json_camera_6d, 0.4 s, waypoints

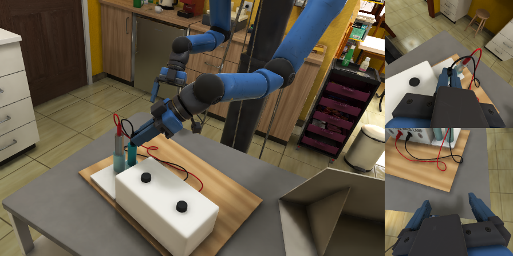R -96 -94 1000, -26 96 -10, -96 -24 11, 94. L -141 27 702, -81 55 21, -17 -56 81, 10. Base. Camera 595, 15 -82 -55
{"right": {"position": [-0.096, -0.094, 1.000], "rotation": [-0.085, -0.121, -0.989, -0.963, -0.245, 0.113], "gripper": 0.094}, "left": {"position": [-0.141, 0.027, 0.702], "rotation": [-0.558, -0.620, -0.551, -0.171, -0.564, 0.808], "gripper": 0.010}, "base": [0.000, 0.000, 0.000]}

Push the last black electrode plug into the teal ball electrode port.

{"right": {"position": [-0.098, -0.092, 0.999], "rotation": [-0.086, -0.119, -0.989, -0.963, -0.244, 0.114], "gripper": 0.094}, "left": {"position": [-0.141, 0.028, 0.703], "rotation": [-0.578, -0.604, -0.548, -0.170, -0.568, 0.805], "gripper": 0.000}, "base": [0.000, 0.000, 0.000]}
